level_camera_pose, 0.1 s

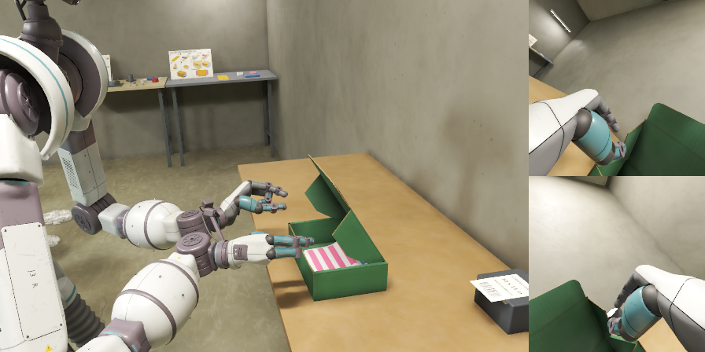R 61 503 885, 93 14 35, 38 -36 -85, 11, tips 22 36 153, 23 81 155, 8 54 92. L 19 504 1128, 99 14 -5, -10 36 -93, 11, tips 21 -36 153, 23 -81 155, 8 -54 92. Base. Camera 666, -2 36 93, 100 5 0
R515626471593514535538464415011t500500500i500500500m500500500 L505626532599514495490536407011t500500500i500500500m500500500 B500500500

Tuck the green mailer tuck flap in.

R515626472592515535538464415011i499500500 L505626532599515494489537408012t500501500i500499500m501499501
